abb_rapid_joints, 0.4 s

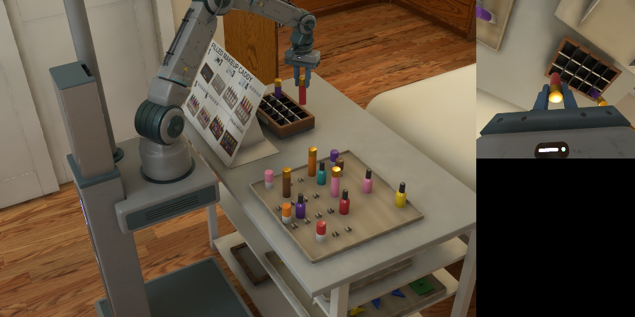R joints -28 39 -20 86 16 58 -33, 615 174 183, 1 -1 -100, -59 81 -1, 25. Torso joints 488. Camera -311 -1345 1161, 33 74 -59, 90 -44 -5
MoveAbsJ [-28.2,38.9,-20.1,85.9,15.9,57.5,-32.6], vmax, fine, tool0;
g_MoveTo 24.8;
Set_torso [487.8];

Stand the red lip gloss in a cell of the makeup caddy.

MoveAbsJ [-33.2,41.4,-16.6,76.8,13.7,63.2,-30.8], vmax, fine, tool0;
g_MoveTo 0.0;
